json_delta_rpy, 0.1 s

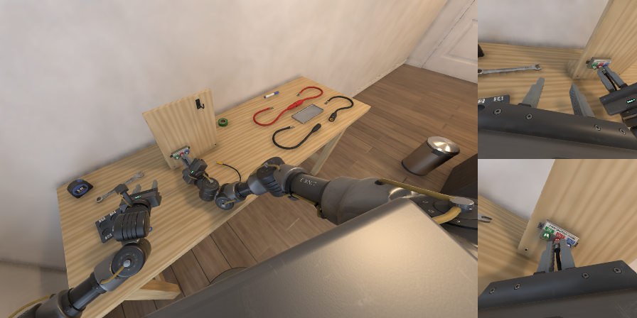R 676 23 935, 96 30 0, 22 -70 68, 13. L 561 180 967, 91 -4 -42, -4 -100 0, 50. Base. Camera 121 -28 1534, 59 -23 -77, -36 -93 0

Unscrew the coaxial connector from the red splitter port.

{"right": {"position": {"x": 0.9, "y": -0.3, "z": 0.0}, "rotation": {"roll": -1.3, "pitch": -0.5, "yaw": 0.1}, "grip": 0.09}}
